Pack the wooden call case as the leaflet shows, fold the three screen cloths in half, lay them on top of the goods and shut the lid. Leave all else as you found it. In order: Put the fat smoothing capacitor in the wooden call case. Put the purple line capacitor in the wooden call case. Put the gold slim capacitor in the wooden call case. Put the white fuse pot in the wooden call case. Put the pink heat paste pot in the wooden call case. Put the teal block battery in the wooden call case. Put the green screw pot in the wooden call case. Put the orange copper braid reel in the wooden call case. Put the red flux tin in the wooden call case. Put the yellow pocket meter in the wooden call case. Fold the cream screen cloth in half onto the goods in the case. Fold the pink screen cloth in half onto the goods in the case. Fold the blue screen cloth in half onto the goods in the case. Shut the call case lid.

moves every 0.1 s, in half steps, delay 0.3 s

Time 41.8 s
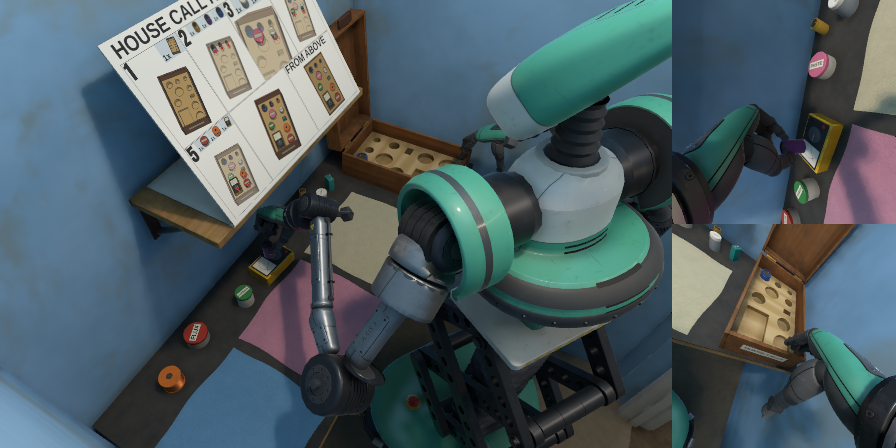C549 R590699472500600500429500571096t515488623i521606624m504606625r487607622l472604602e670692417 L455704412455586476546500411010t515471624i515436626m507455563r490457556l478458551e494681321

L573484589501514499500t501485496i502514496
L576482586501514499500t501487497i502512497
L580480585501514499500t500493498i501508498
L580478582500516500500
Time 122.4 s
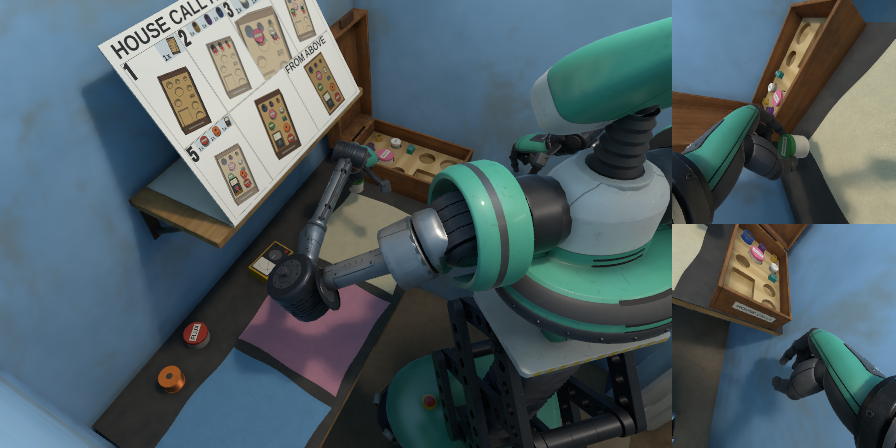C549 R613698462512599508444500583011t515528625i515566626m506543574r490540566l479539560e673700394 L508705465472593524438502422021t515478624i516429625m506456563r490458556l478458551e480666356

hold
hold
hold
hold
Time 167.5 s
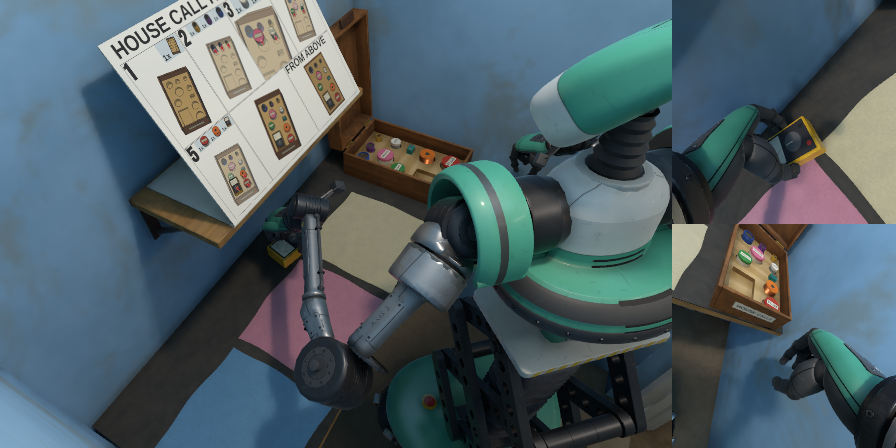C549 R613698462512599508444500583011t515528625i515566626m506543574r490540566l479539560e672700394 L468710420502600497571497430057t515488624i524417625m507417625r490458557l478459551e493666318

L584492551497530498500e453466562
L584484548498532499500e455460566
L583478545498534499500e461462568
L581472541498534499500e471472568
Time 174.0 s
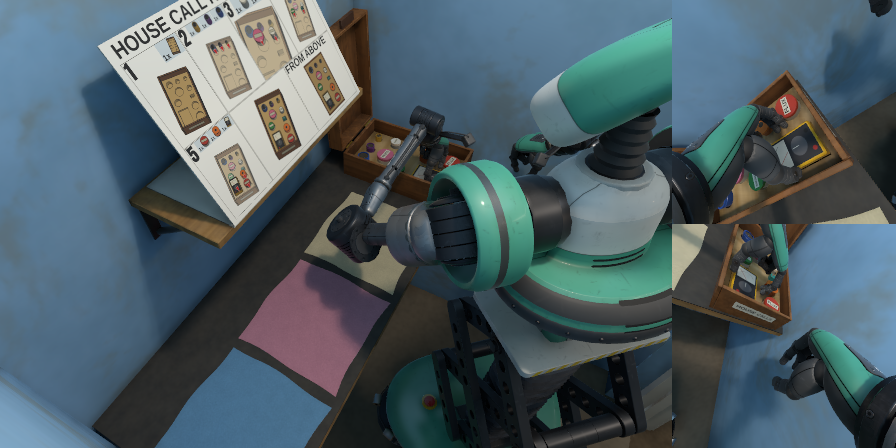C549 R613698462512599508444500583011t515528625i515566626m506543574r490540566l479539560e673700394 L560709478492599488451485414067t515494624i524412625m506412625r490460566l478461559e505679397

R490500503499500502500 L457482474505468496500
R480500508 L452496470505464496500
R470500510498498503500 L452500470505464496500
R461500513496496505500 L453502469505464496500
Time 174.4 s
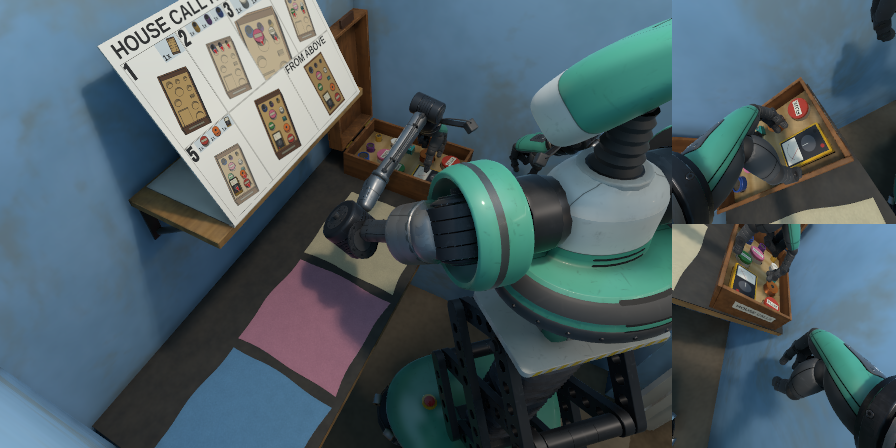C549 R613698462512599508444500583011t515528625i515566626m506543574r490540566l479539560e672700394 L557699477494599488459487410067t515494624i524412625m506412625r490460566l478461559e502677397

R453500518495496506500 L453502469505462496500
R445500522495498506500 L454500472502462497500
R438500524495498506500 L454500472502464497500
R435502525494496508500e473490547 L455500470505464496500
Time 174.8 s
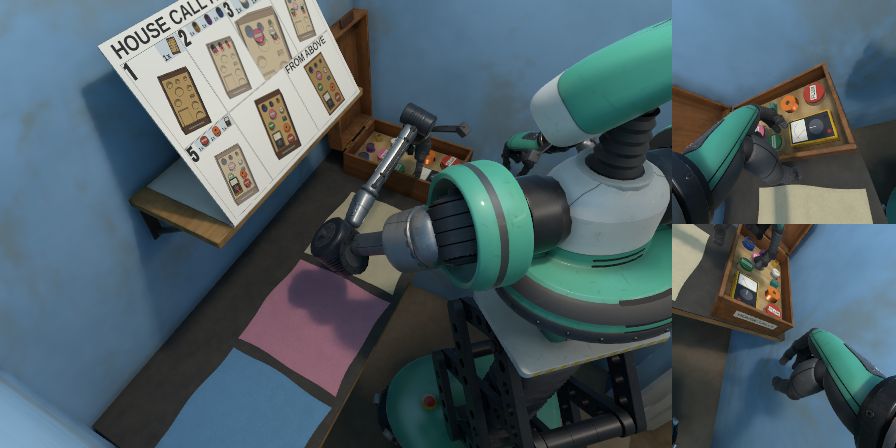C549 R607698464509599506443500582011t515528625i515566626m506543574r490540566l479539560e668700397 L548699471500600492483492402067t515494624i524412625m506412625r490460566l478461559e496678387

R432502525496496509500e482486551 L455500470505464496500
R435500525496496509500e487482555 L455500470505464496500
R435500525494496508500e481482550 L455502470502464497500
R437500526494496508500e482478551 L455502470502464497500
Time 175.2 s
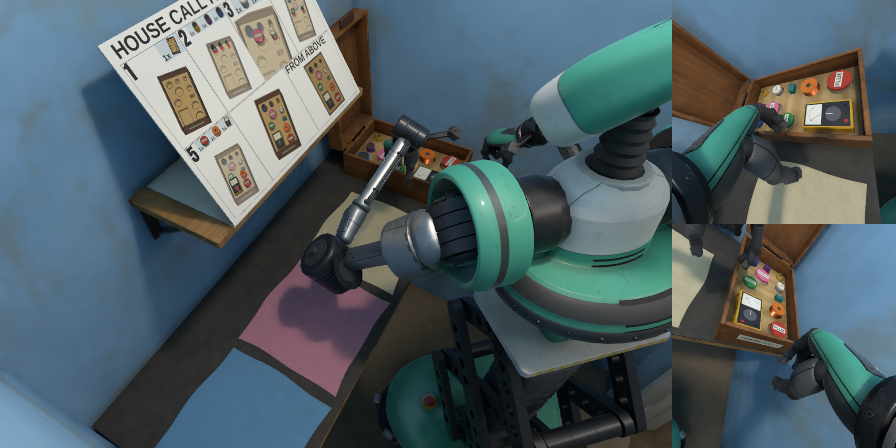C549 R594698469505600502441501581011t515528625i515566626m506543574r490540566l479539560e660700406 L538699465505600496510495401067t515494624i524412625m506412625r490460566l478461559e492679377

R434502526496496509500e480478548 L455500470505464496500
R434502526496498509500e483476547 L455500470505466496500
R435500525496498509500e485470551 L457500471504466498500
R438500524496496509500e483470547 L462500475502470497500
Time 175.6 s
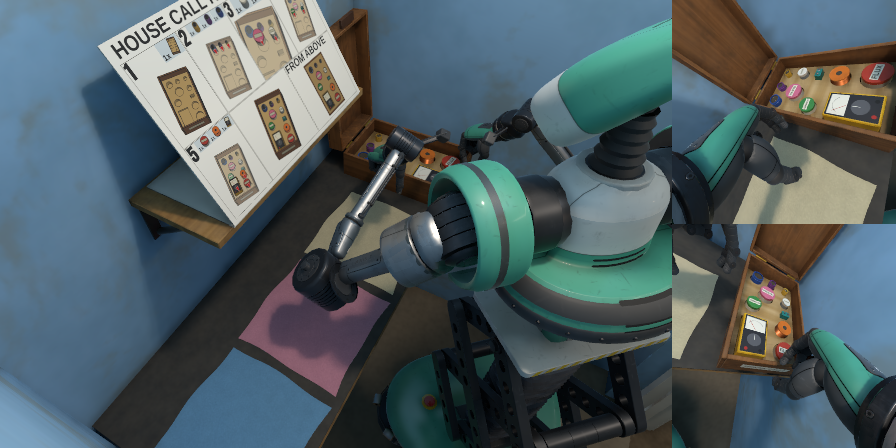C549 R581698474500600498439501579011t515528625i515566626m506543574r490540566l479539560e656696417 L529699459509600501535498406067t515494624i524412625m506412625r490460566l478461559e488678367

R442502522494496508500e482470541 L469502478502476497500e490488473
R446500520494498508500e486468539 L477500484501482498500
R455500517497498508500e491470536 L484500488502488501500
R468500514e496476526 L490500493500492500500
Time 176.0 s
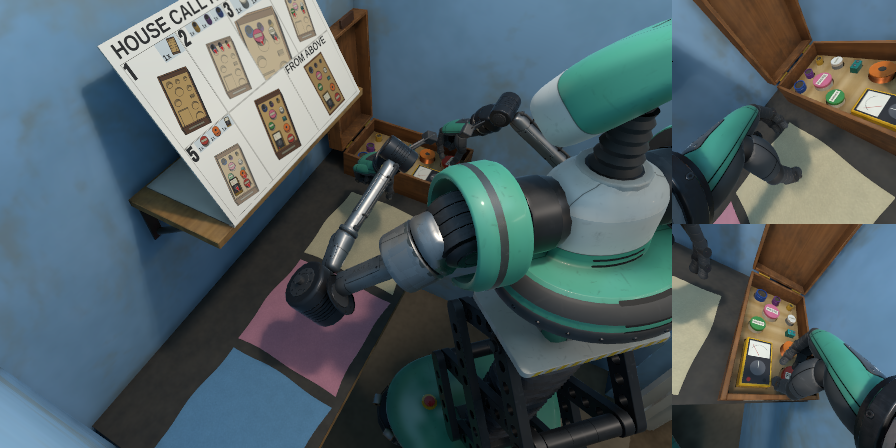C549 R567699479494600495437501578011t515528625i515566626m506543574r490540566l479539560e652690427 L520699453511599507557500418067t515494624i524412625m506412625r490460566l478461559e486676359

R479500509499500504500e498482520
R486498505e499488512
R496500502499500502500
hold
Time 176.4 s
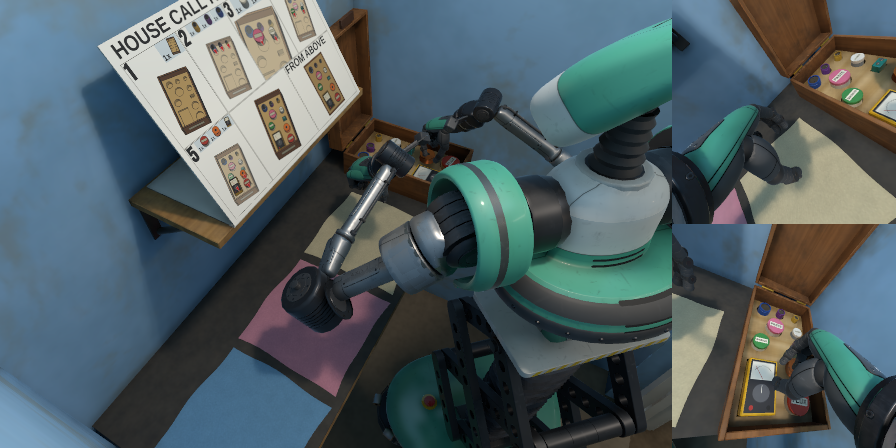C549 R558699482491599492436500576011t515528625i515566626m506543574r490540566l479539560e649684434 L517700450510599509564500423067t515494624i524412625m506412625r490460566l478461559e485674355

hold
hold
B499499504
B497497517
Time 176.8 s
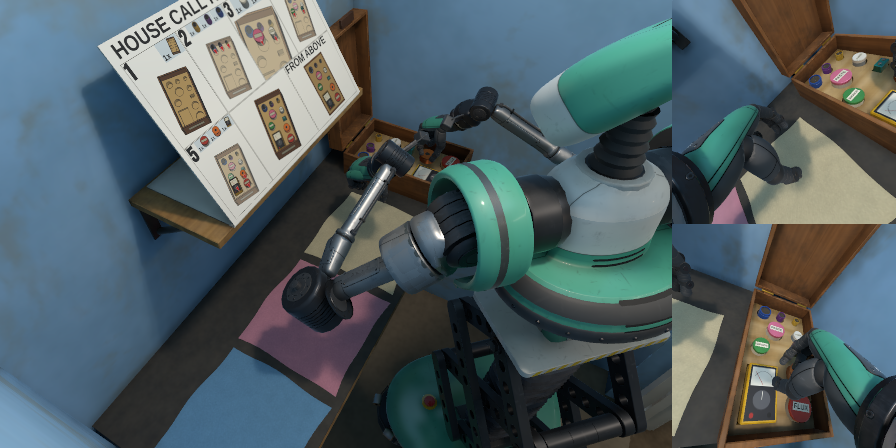C549 R555699483489599491436500576011t515528625i515566626m506543574r490540566l479539560e649682436 L516700450511599509565500424067t515494624i524412625m506412625r490460566l478461559e485674355

B493494535
R500498497 B490492551
B488490562
B487489567
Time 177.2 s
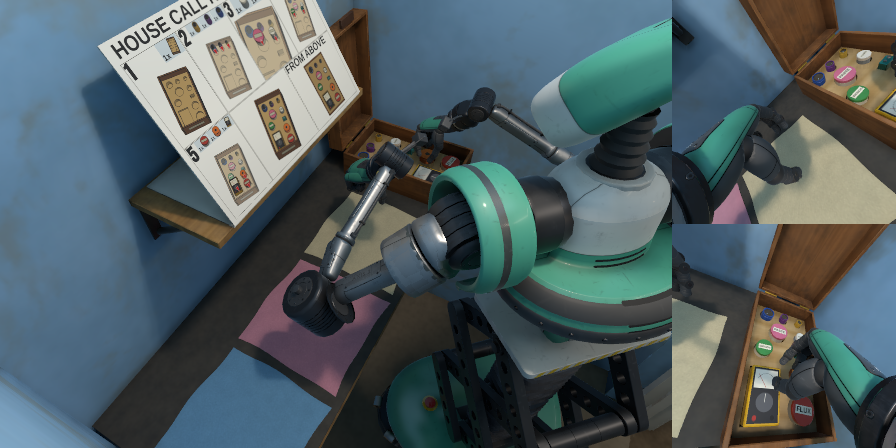C549 R552699481490599490433500574011t515528625i515566626m506543574r490540566l479539560e648682436 L514700447510599509567500426067t515494624i524412625m506412625r490460566l478461559e486675353

B487488567
B488490560
B491492548
B494495531
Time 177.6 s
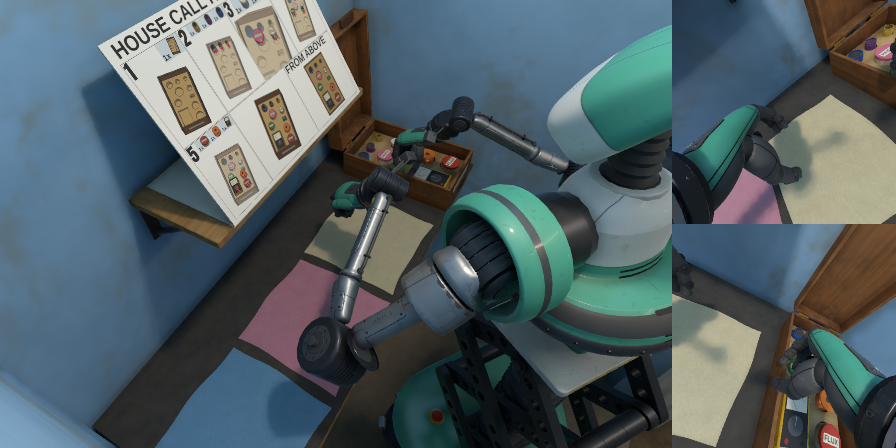C549 R537699467491599489421500561011t515528625i515566626m506543574r490540566l479539560e640682440 L506700426509599511579500439067t515494624i524412625m506412625r490460566l478461559e494675331

hold
hold
hold
hold
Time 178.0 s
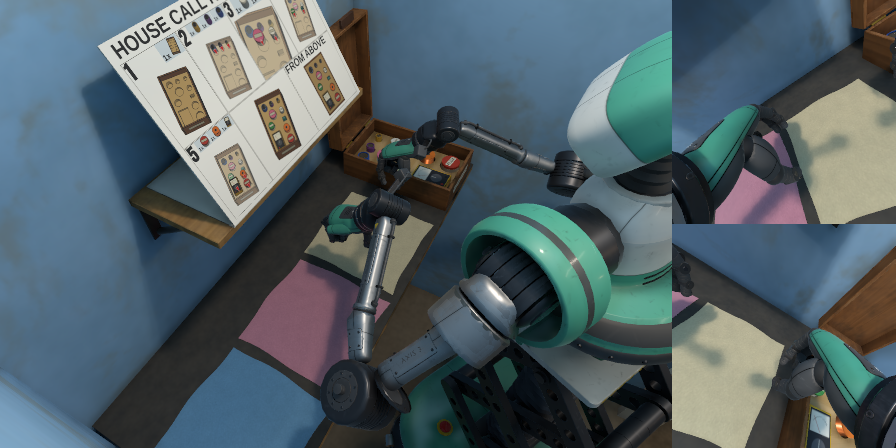C549 R528699456493599488414500552011t515528625i515566626m506543574r490540566l479539560e632682442 L502699412507599512586500449067t515494624i524412625m506412625r490460566l478461559e503674313

hold
hold
Rt500498500i500502500m500500501
Rt500489502i500513502m499501513
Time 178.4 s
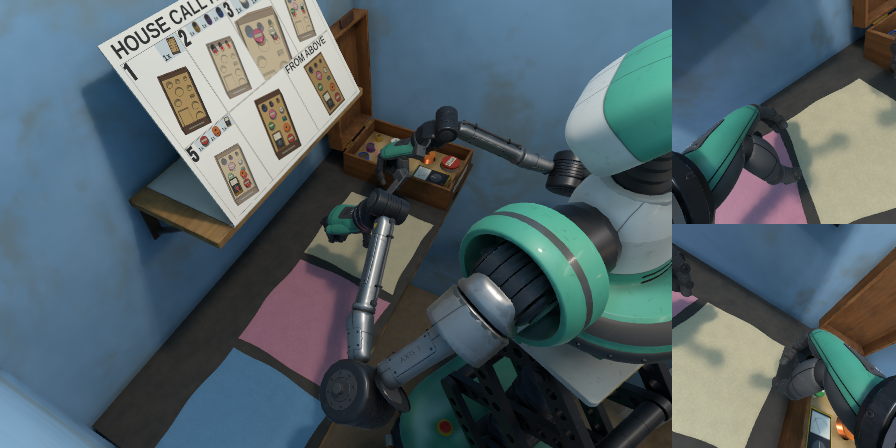C549 R528699456493599488414500551011t515528625i515566626m506543574r490540566l479539560e632682442 L502700412507599512586500449067t515494624i524412625m506412625r490460566l478461559e503675313

Rt500475502i502526502m498517537
Rt500466499i506533499m497547547
Rt500471496i505526496m499558534
Ri506514496m502541512
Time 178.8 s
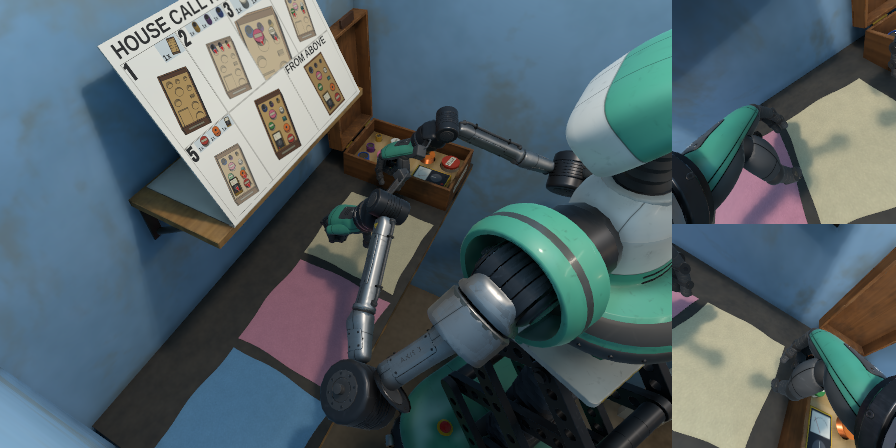C549 R528699456493599488414500551022t515522626i515574628m506543583r490540566l479539560e632682442 L502700412507599512586500449067t515494624i524412625m506412625r490460566l478461559e503675312

Rm503522501
hold
hold
hold
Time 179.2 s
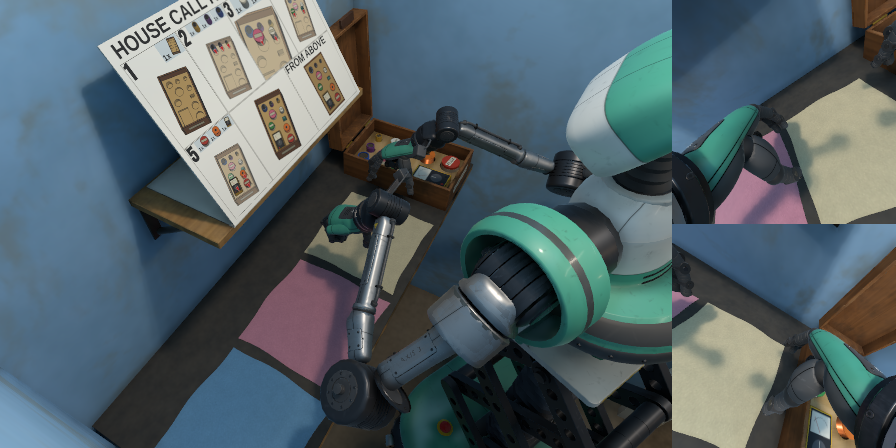C549 R528699456493599488414500551096t515489623i522603625m505600625r490540566l479539560e632682442 L502699412507599512586500449067t515494624i524412625m506412625r490460566l478461559e503675313

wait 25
R500502500t500502501i501502499m500499500 L500502500t500499500m500501500
R500510500t500511502i501497500m500494500 L500510500t500495500i500505500m500505500
R500522500502500499500t500517501i500491499m500488500 L503522500498500501500
R502534499503500498500i500494499m500488500 L503534500497500502500t500495500i500505500m500505500
R502544499503500498500t500509499i500496498m500488500 L504542502497500502500t499495500i500505500m500505500
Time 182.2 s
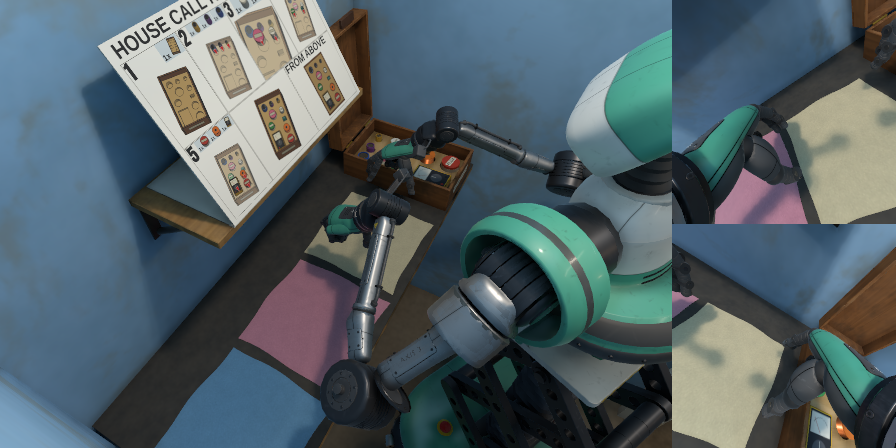C549 R528699456493599488414500551096t515488623i523601626m506606625r490540566l479539560e632682442 L502700412507599512586500449067t515494624i524412625m506412625r490460566l478461559e503675312

R500550500503500498500t500506500i500494499m500488500 L502550503497500502500t500498500i500501500m500501500
R500554500503500498500t500509500i500489500m500488500 L504556502497500502500t500491499i500504499m500504499r500500499l501500499
R500554500504500499500i500489500m500495500 L503554500497502502500t500499500i500501500m500501500r500499500l501500500
R502552499506500498500i500495500m500496500 L503550500497500502500t500492500i500505500m500505500r500500499l500500499
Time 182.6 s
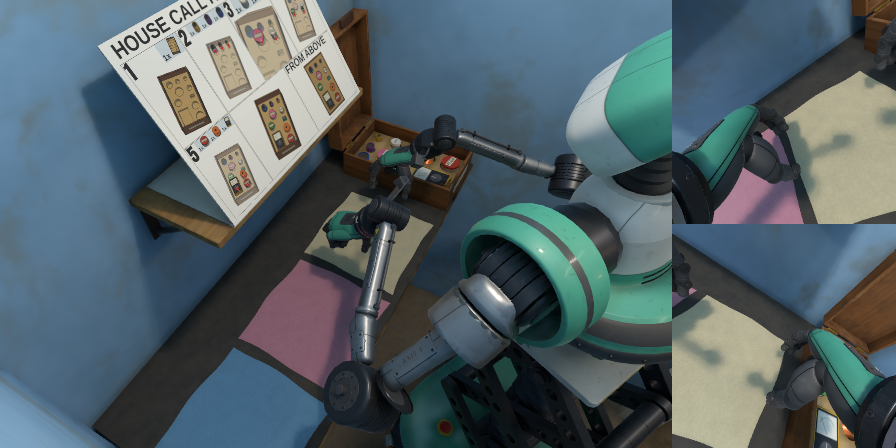C549 R528706456494599490414500551072t515505624i524592626m506592625r490540566l479539560e633684440 L502706412506599510586500449055t515488624i524418625m506419625r490460566l478461559e505676312

R502542499t501500500i501500500m500499500 L503542500497500502500t500502500i500500501m500499500r500500501l500500501
R500534500t501505500i500498500m500495500r500500499l500500499 L501534502i500499500m500499500
R500522500502502499500t500501500i500499500m500499500r499500500 L501522502
R500514500t500507499i499495499m500496499r500501499l500501498 L501514502t500502500
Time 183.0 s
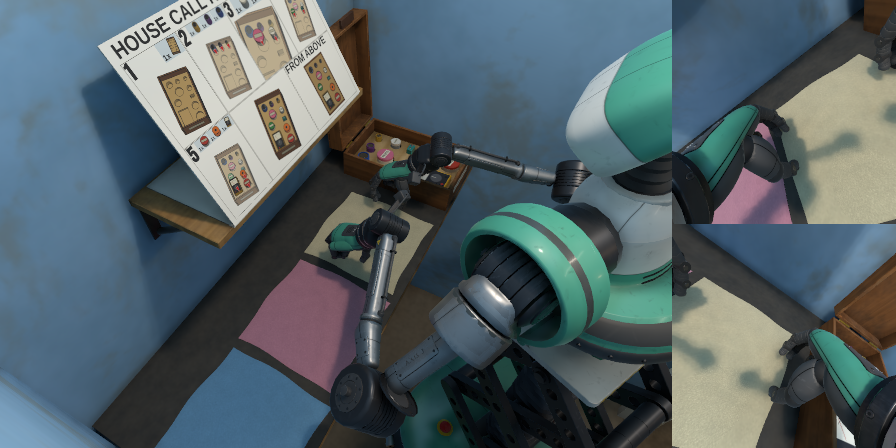C549 R528716456495600492414500551053t515513624i523581625m506582625r490540566l479539560e635686438 L503716413505600507586500448048t515484624i524421625m506421625r490460566l479461559e507679312

R500506500t500498500i500499500m500501500r500500501l500500501 L500506500
Rl500500501 L500502500498500501500
Rr500500501
hold
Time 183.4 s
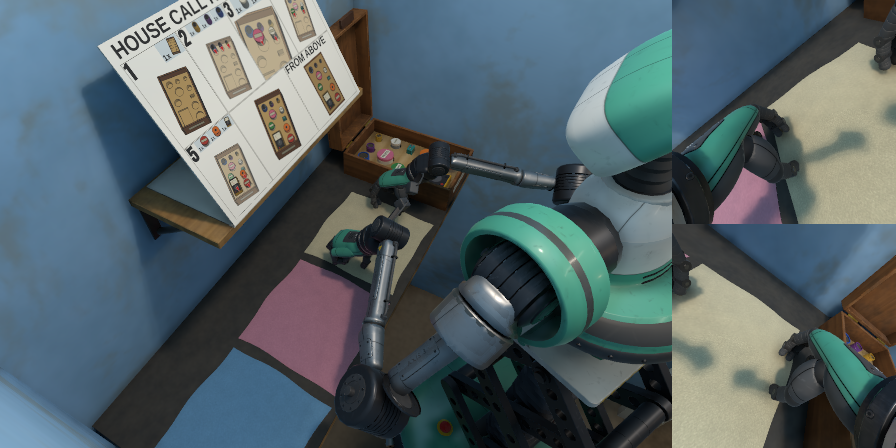C549 R528722456496600494415500552047t515517624i524579625m506578625r490540565l479539559e635688437 L503723413504600506586500448049t515485624i524421625m506421625r490460566l479461560e509680312

hold
R500502500 L502502499
R500506500 L502504499
R502506499 L500506500
R502506499 L500506500
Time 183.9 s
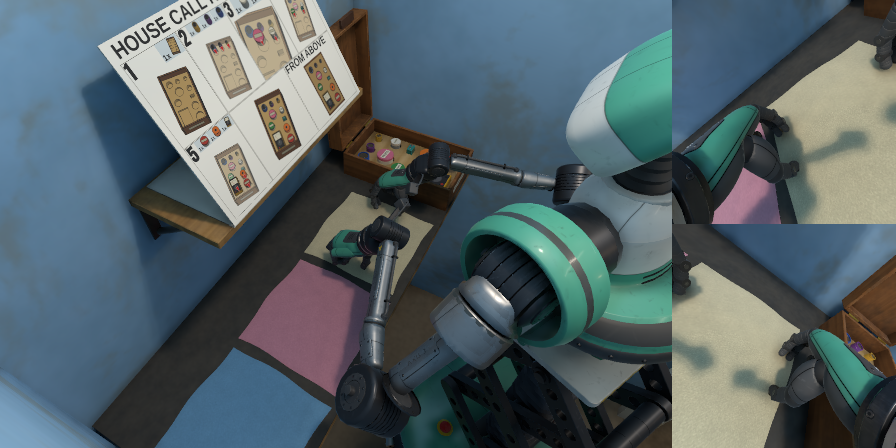C549 R528723456496600494415500552050t515514624i524579625m506579625r490540566l479539560e635688437 L503723413503600506586500448050t515485624i524421625m506421625r490460566l479461560e509681312

R502508499 L500508500
L500508500
L500508500
R500508500 Lm500499501
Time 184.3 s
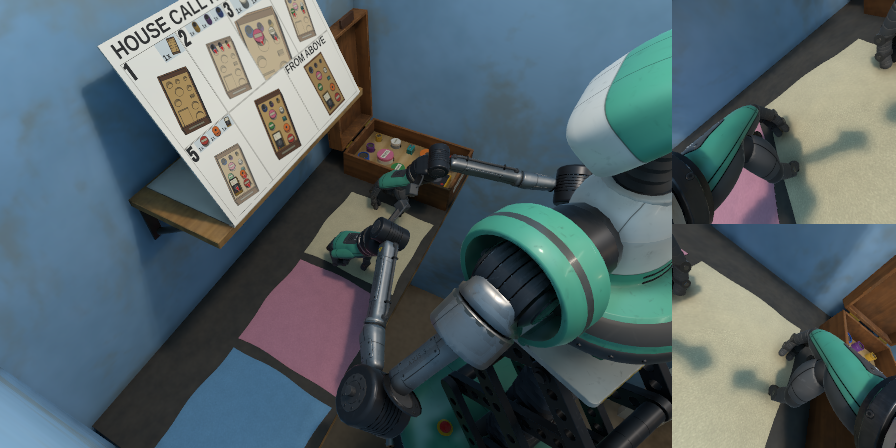C549 R528724456496600494415500552050t515514624i524579625m506580625r490540566l479539560e635688436 L503724413504600506586500448050t515485624i524421625m506421625r490460566l479461560e509681312

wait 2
Rm500500501 Lm500499502
Lt500500501m500498502
hold
Rm500500502
Rt500503500i500497500m500498501 Lt500497500i500503500m500502501
Rt500505500i500495500m500496501 L500506500t500495499i500505500m500505500
Ri500495500m500495500 Li500505500
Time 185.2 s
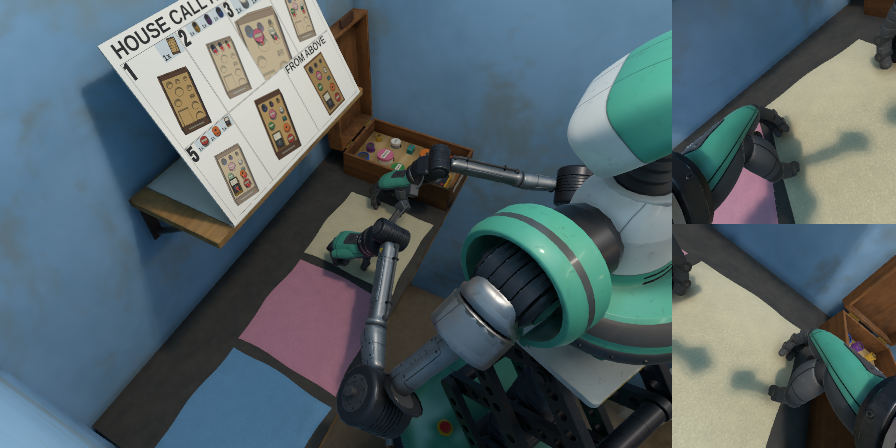C549 R528724456495600495415499552050t515514624i524579625m506579625r490540566l479539560e635688436 L503724413503600506586501449049t515486625i524421625m506421625r490460566l479461560e509681312

Rt500504500i500495500 Lt500495500i500505500m500505500
Rt500504500i500495500m500501500 Lt500496500i500505500m501500500
Ri500495500m500501500 Li500505500m500499500
Rt500504500i500495500 Lt500496500i500505500
Rt500504500i500495500 Lt500496500i500505500
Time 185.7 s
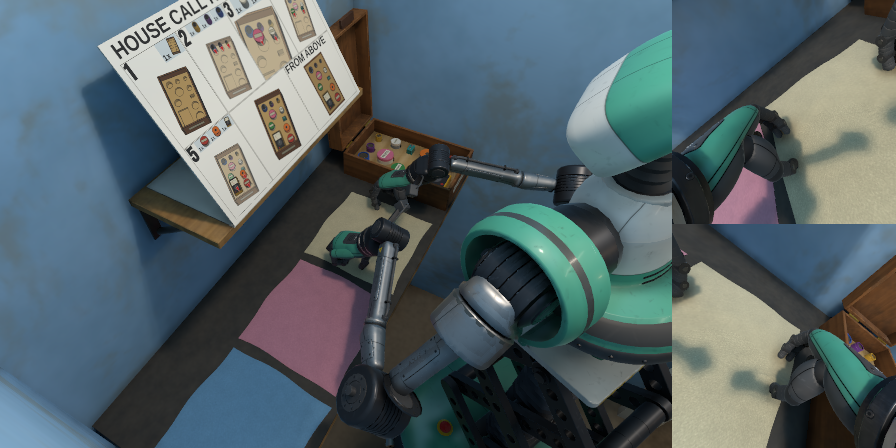C549 R528724456495600495415499552042t515518624i524573625m506578625r490540566l479539560e635688436 L503724413503600506586501449041t515481624i524426625m506423625r490460566l479461560e509681312

Rt500504500i500495500m500500501 Lt500496500i500505500m500500501
Rt500505500i500495500 L500508500t500495500i500505500
Ri500495500 Lt500494500i500505500
R500508500t500506500i500495500 L500506500i500505500
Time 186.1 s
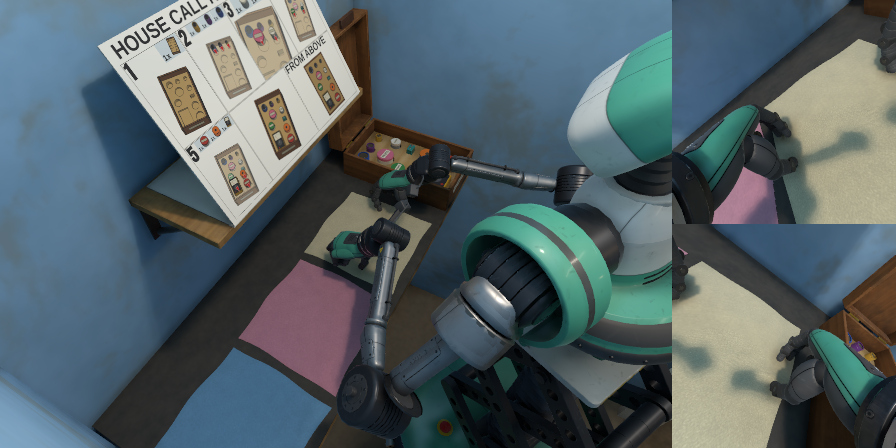C549 R528724456495600495415499552038t515520624i524568625m506580625r490540566l479539560e635688436 L503724413503600506586501449038t515479624i524432625m506421625r490460566l479461560e509681312

Rt500506500i500495500 Lt500493499i500505500
Ri500494500 Lt500493499i500505500
R500508500t500502499i500494500 Lt500494500i500505500
Ri500494500 Li500506500m500499500
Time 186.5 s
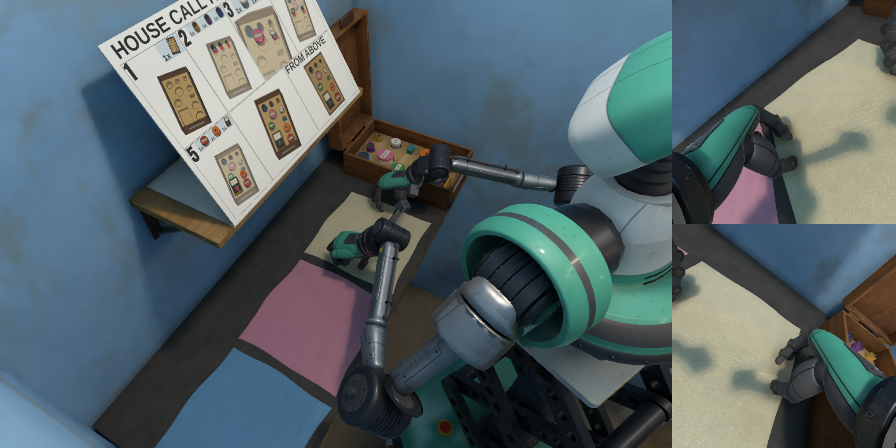C549 R528724456496600494415499552033t515523625i524561626m506580625r490540566l479539560e635688436 L503724413503600506586500449032t515477625i524439625m506421625r490460566l479461560e509681312

R500506500i500494499 Lt500497500i500506500
R500506500i500494499 L502508499t500495499i500506499
R500508500i500497499 L500508500t500494500i500506499
Rt500511498i498496498m500495499r500500498l500500499 L500506500
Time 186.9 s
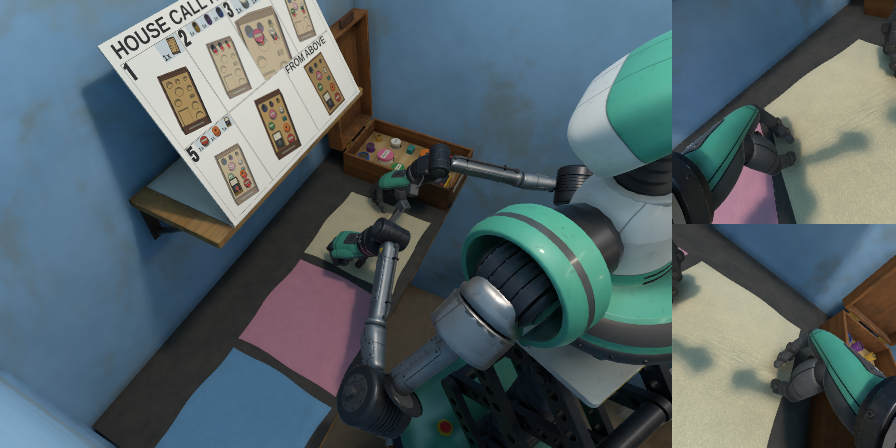C549 R528724456496600494415499552028t515524625i524555626m506580625r490540566l479539560e635688436 L503724413503600506586501449022t515470625i524444626m506422625r490460566l479461560e509681312

Rt501522494i497492496m500489498r500500497l501500497 Lt500498499i499500500
Rt502527490i497490495m500485496r500500497 Lt501487496i498505498m500507499r500500498l500500499
R502508499t502520492i497491496r500500497l501500497 Lt502476491i496510496m500513498r500500497l500500497
R502506499t503516493i497490496m500491498r500500497l501500497 Lt503471488i496511495m500516497r500500497l501500497
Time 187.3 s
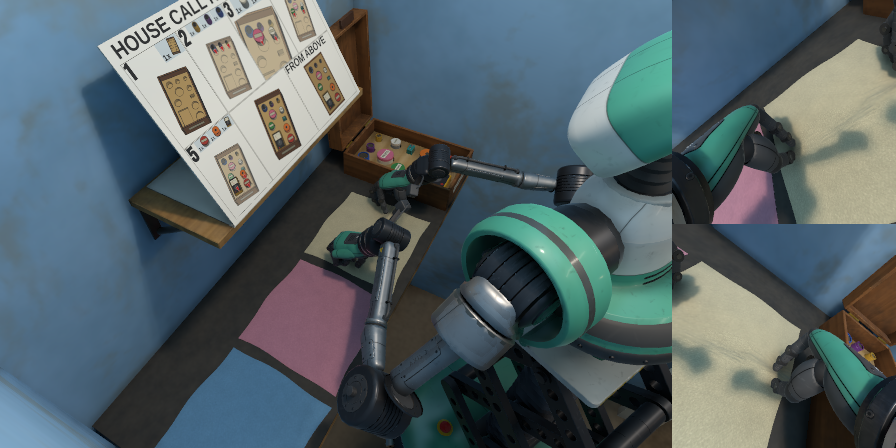C549 R528724456495600495415499552022t516527624i523548624m506579625r490540566l479539560e635688436 L504724413503600506586500449017t515468625i524452625m506420625r490460566l479461560e510681312

Rt504515495i497488495m500495500r500500497 Lt504476489r500500497
R500500500500500500500t503491504i504502501m500505504r500500504l500500504 L500500500500500500500t505481491i496512494m500508498r500500497l501499498
Rt503495504i503500500m500502504 Lt505488495i496507496m500504499r500500497l500500498
Rt502498503m500500503 Lr500500497l500500498
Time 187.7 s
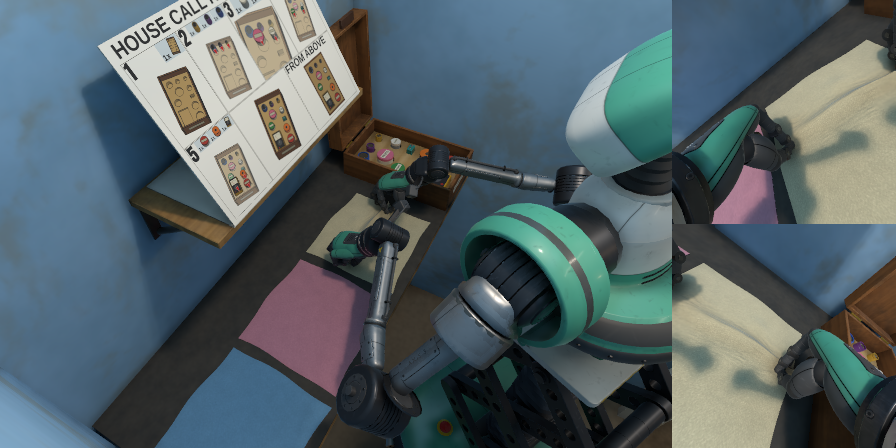C549 R528724456496600494414500552000t512541620i519547624m506565621r490540562l479539556e635688436 L503725413503600506586500449000t513456621i523455624m506429623r490460564l479461557e510681312

Rt501502502m500499502l500500501 Lt506488495i497508496m500503500r500500497l500500498
Rt501504501m500497501 Ll500499498
Rt501505500m500496501 Lt506488494m500503499r500499498l500499498
Rt501507499m500495500 L500496500t503509506i501497502m500500503r500500507l500501506
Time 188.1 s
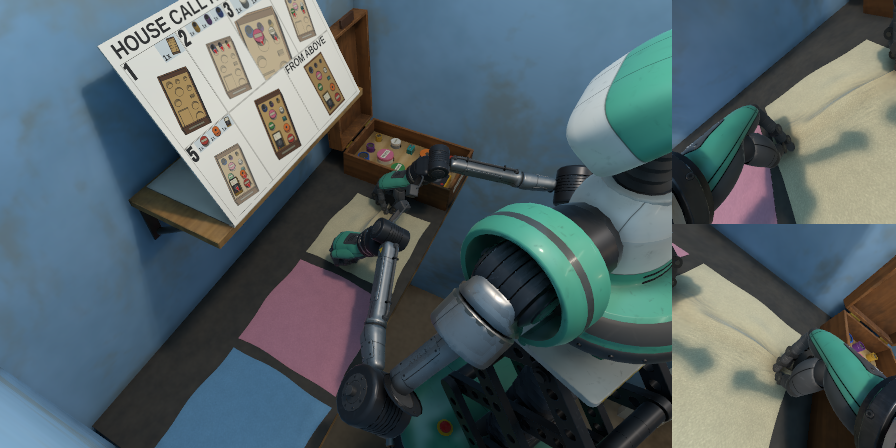C549 R528724456496600494415499552003t514537624i524547624m506564624r490540566l479539559e635688436 L503725413503600506586500448000t512447618i521457623m506437622r490460560l479460555e510681312

Rt501508500i500501501m500495500 L500488500
Ri500502501m501500500 L500484500502500499500t503506504m500501502
Rt501507498i499499499m500498499 L500482497505500497500t503501502m500504501
Rt503518494i497491497m500490497r500500498l500500498 L502486496507500495500m500505500
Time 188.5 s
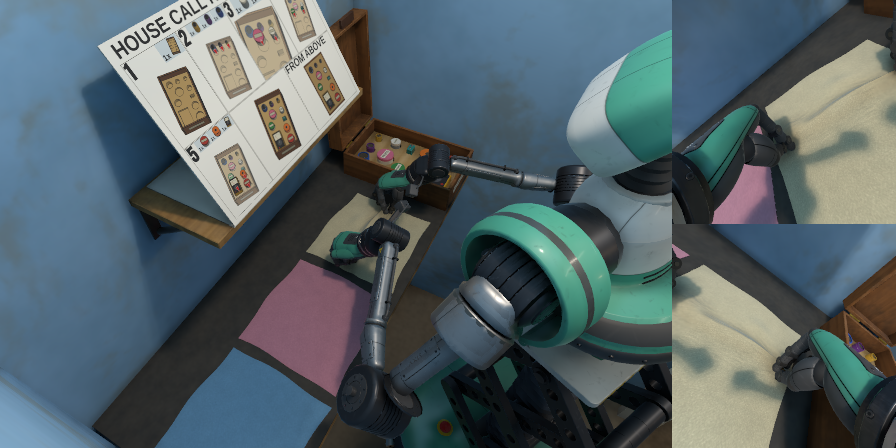C549 R528723456495600494414499552000t514539625i524547624m506562626r490540566l479539560e635688436 L503725413503600506586500448000t512448619i523457623m506438622r490460558l479460553e510681312

Rt504528488i495486494m499485494r500500497l500500497 Lt503504501i500495501m500505500
Rt505531485i495485493m499484493l501500497 Li500496501m500506499
Rt505530486r500500497l501501497 Lm500506499
Rr500500497 Li502494502m501503500
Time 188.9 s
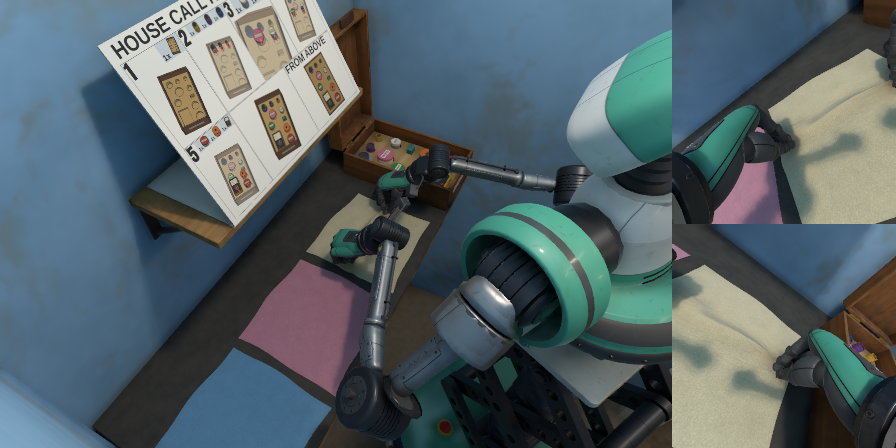C549 R528724456496600494414499552000t513544625i524548625m506560625r490540565l479539559e635688436 L503721413505599509586500449000t512452624i523454624m506440626r490460566l479461559e509680311

Rl500500498 Lt504504501i502492502m500502500
Rr500500497l500500498 Lt502516503i503479505m499509492
Rl500500498 Lt502531503i499463503m498516474
Rr499501497l500501498 Lt502539501i496454499m500513457
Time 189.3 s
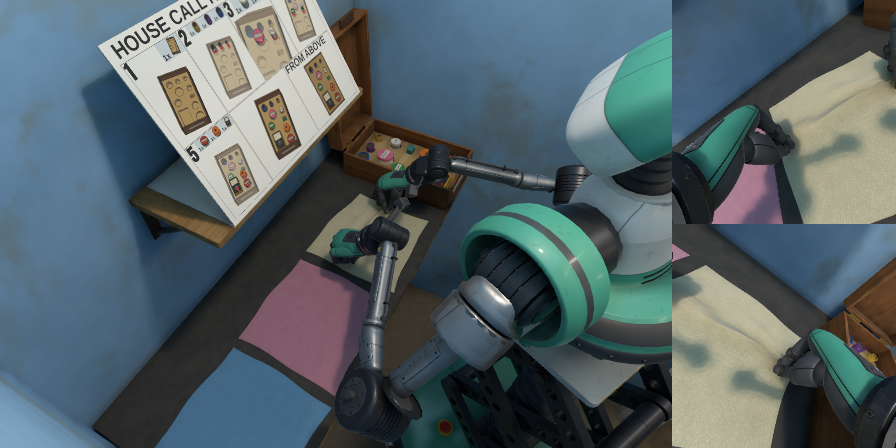C549 R528724456495600494414499552000t512547624i522545624m506560625r491540561l479540555e635688436 L503721413505599509586500449000t511455624i523453624m506444626r490460566l479461559e509680311

Rl500501498 Lt501540497i493466497m501502460
Lt501528495
Rr500501499l500501499 Li495486496
Lt500506498m500499498
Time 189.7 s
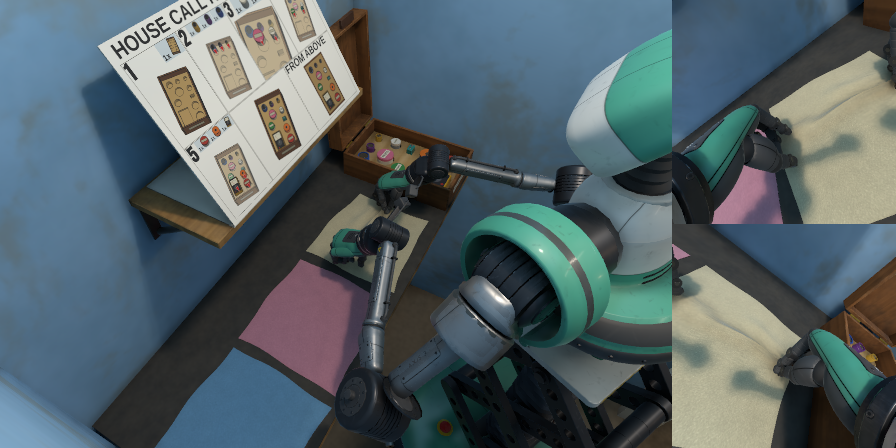C549 R528724456495600494414499552000t512547624i522545624m506560625r490540558l479540553e635688436 L503721413505599509586500449029t514484627i523419629m505461598r490460566l479461559e509680311

Rr500502499 Lt500498501i498498499
L500502500t500491501i499507501
L500504500t500485501i500512501
L500506500t500487500i500509499
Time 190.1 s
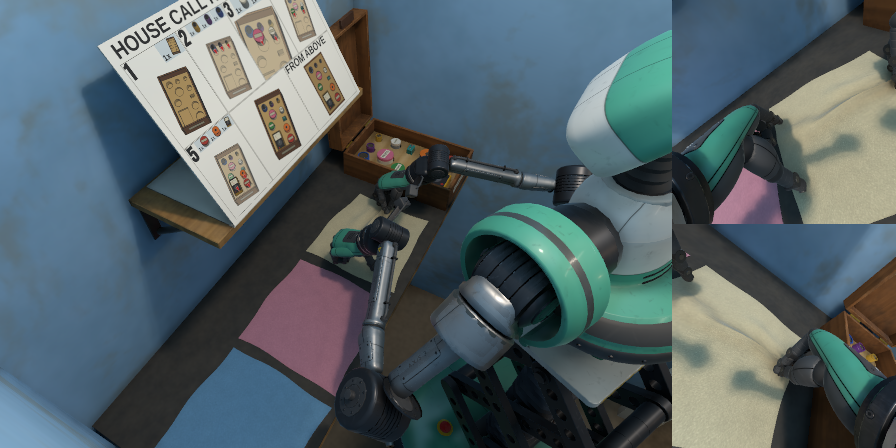C549 R528724456495600494414499552000t512547624i522545624m506560625r490541557l478541551e635688436 L503721413505599509586500449070t515511623i516397625m506457575r490460566l479461559e509680311

L500508500t500489500
L500506500i499506499
L500504500t499494500i499506500
L500504500i500506500
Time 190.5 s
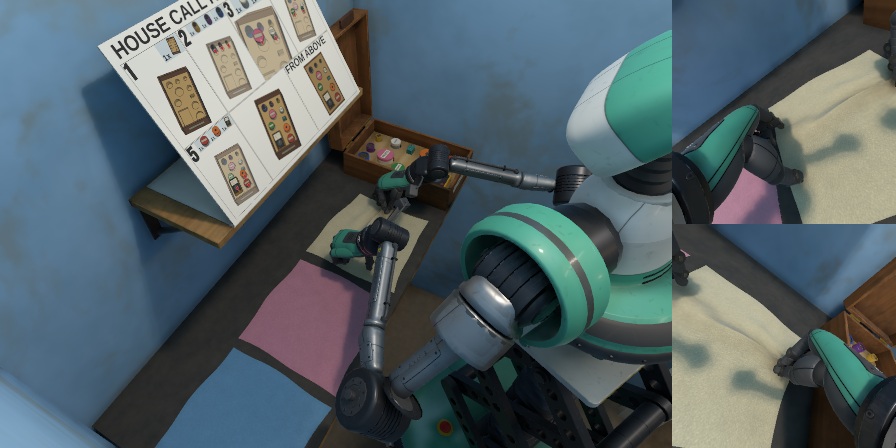C549 R528724456495600494414499552000t512547624i522545624m506560625r490543556l478541551e635688436 L503722413505599509586500449050t516498624i516409626m506456575r490460566l479461559e509680310

Lt500492500i501507500m500500499
Lt500499500i500502500
Lt501493500i501508500m500500499r500500499
Lt500502500i500498500m500500501r499500500
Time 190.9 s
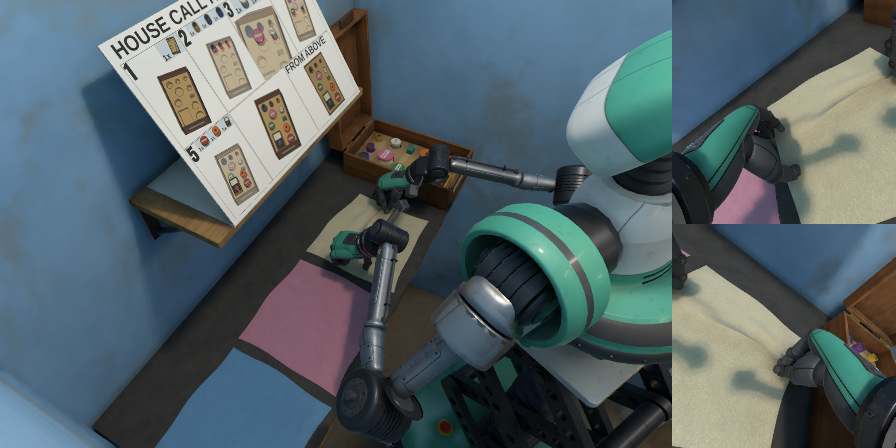C549 R528724456495600494414499552000t512547624i522545624m506560625r490543556l478541551e635688436 L503723413505599509586500449039t515490624i515416625m506456575r490460566l479461559e509680310

hold
Lr500500501
L500502500t500502500
L501504502m500500499
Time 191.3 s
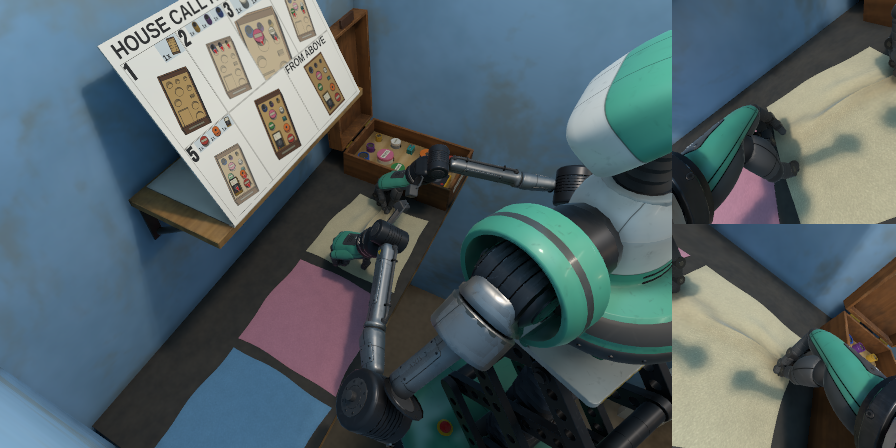C549 R528724456495600494414499552000t512547624i522545624m506560625r490543556l478541551e635688436 L503723413505599509586500449031t515485624i516422625m506456574r490460565l479461559e509680310

L501504502
L500504500
L500504500
L500506500
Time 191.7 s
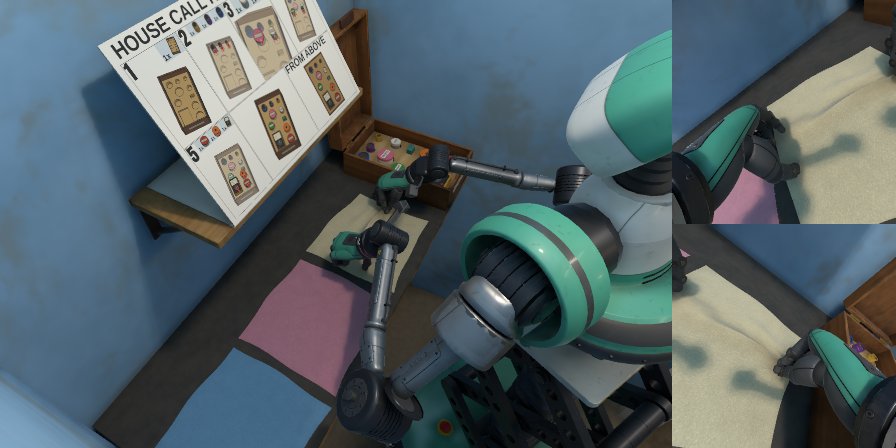C549 R528724456495600494414499552000t512547624i522545624m506560625r490543556l478541551e635688436 L503724413505599509586500449036t515488624i515418625m506456575r490460566l479461559e510680310

L501506502
hold
hold
hold
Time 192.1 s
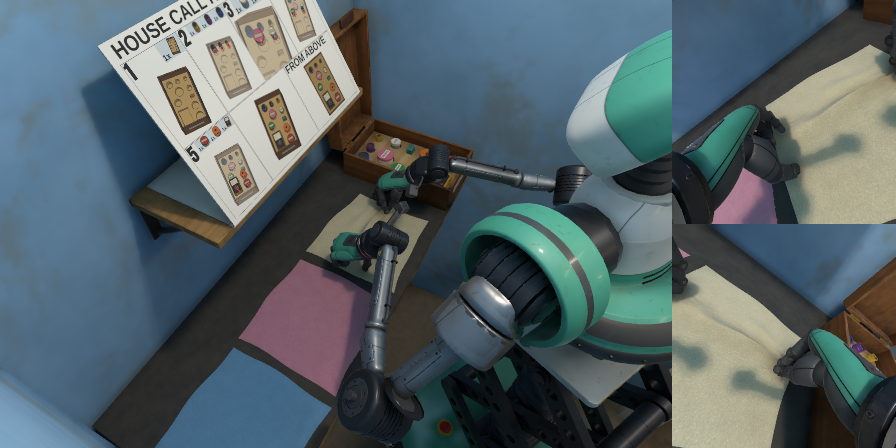C549 R528724456495600494414499552000t512547624i522545624m506560625r490543556l478541551e635688436 L503724413505599509586500449037t515489624i515418625m506456574r490460566l479461559e510680310

Lt501500500
hold
Li499500500
Lt502500500
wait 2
L502506499499500498500t502499500
L500506500
L500506500498500497500i500501501
Lt502500501
Lt501500501
Lt499500500
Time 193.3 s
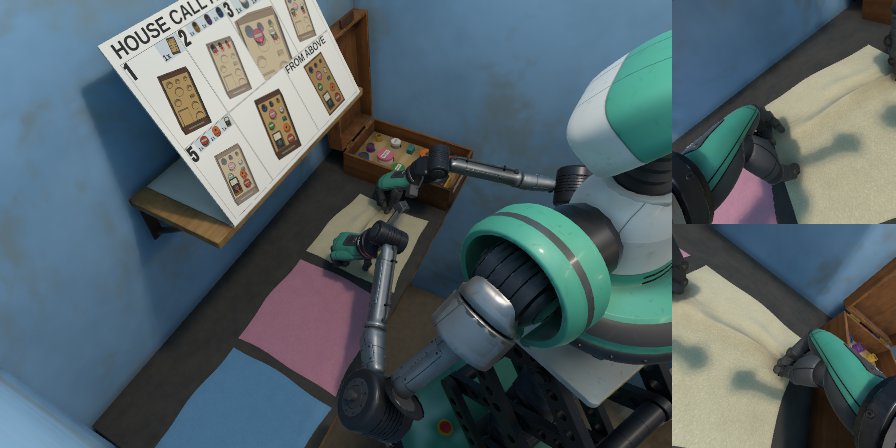C549 R528724456495600494414499552000t512547624i522545624m506560625r490543556l478541551e635688436 L504725413506599509586500448037t515489624i515417625m506456574r490460566l479461559e510680311

Li501500500
Lt499498499i501502499
Lt499500500i500499500
L502506499
Lt500501500i500499500
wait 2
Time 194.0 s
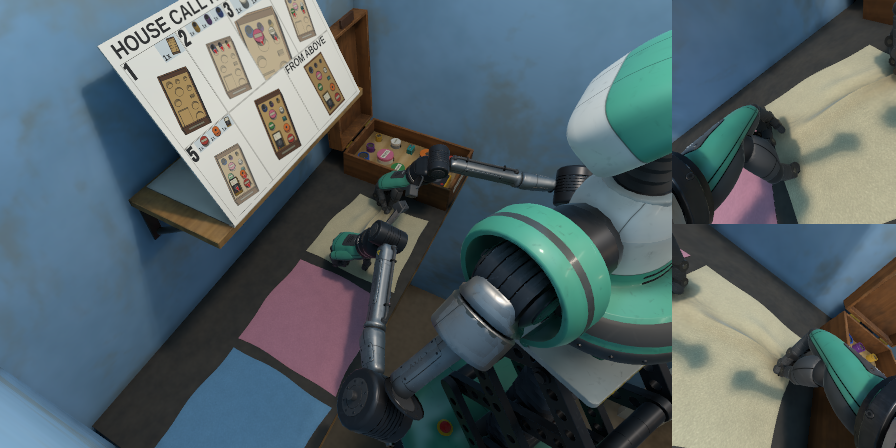C549 R528724456495600494414499552000t512547624i522545624m506560625r490543556l478541551e635688436 L503724413506599509586499448035t515488624i515418625m506456574r490460566l479461559e510680311

Lt500495500i500505500
Lt500490500i500510500
Lt500488500i500512500
L502508499t500497500i500502500
Lt500498499i501506499m500500499r500500499
Lt501494499i502511499m500500497r500500497l501500497
Lt501492499i502513499
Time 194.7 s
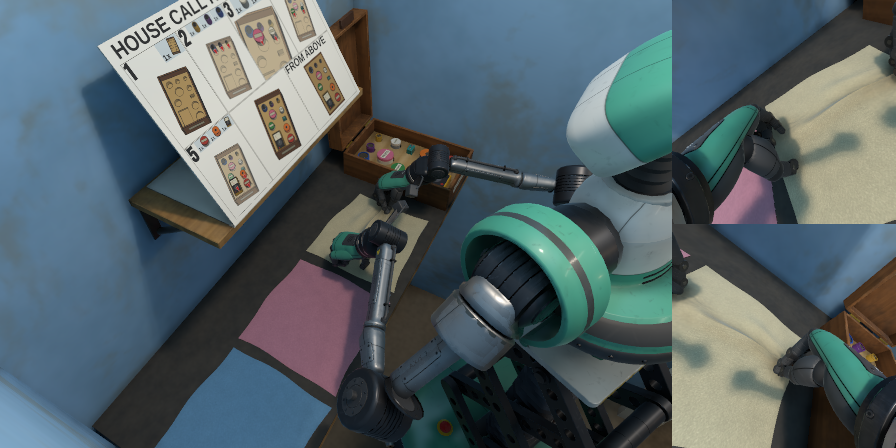C549 R528724456495600494414499552000t512547624i522545624m506560625r490543556l478541551e635688436 L503724413506599509586499448027t515480624i514420625m506456574r490460566l479461559e510680311

L503506498m500500497r500500497
Lt500495499i501512499m500500497r500500497l501500497
Lt500496499i501511498m500500497r500500497
Lt500496499i501510498m500500497r500500497l500500498
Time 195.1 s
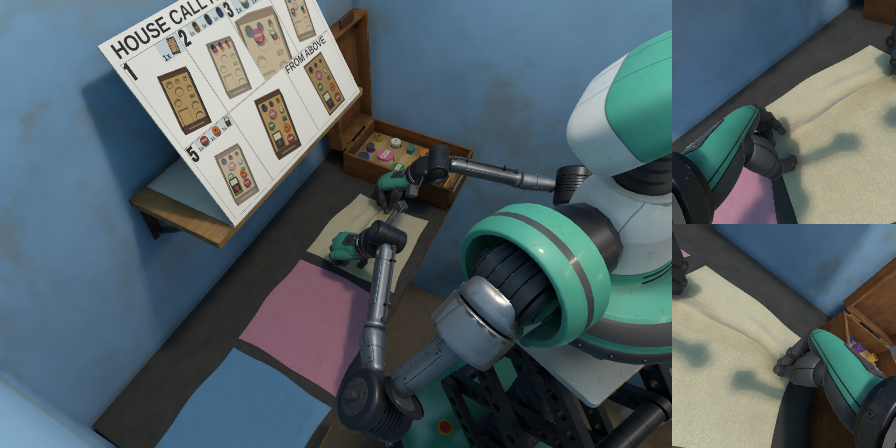C549 R528724456495600494414499552000t512547624i522545624m506560625r490543556l478541551e635688436 L503724413506599509586499448020t516474624i515423625m506456571r490460564l479461557e510680311

R500500500500500500500 L500500500500500500500t499505501i499499500m500500506r500499505l499500505
Lt499502501i499501500m500500505r500499505l500500504
Lt500497500i500505500m500500501r499499501l500499501
Lt500493499i501507499m500500497r500500497l501499497
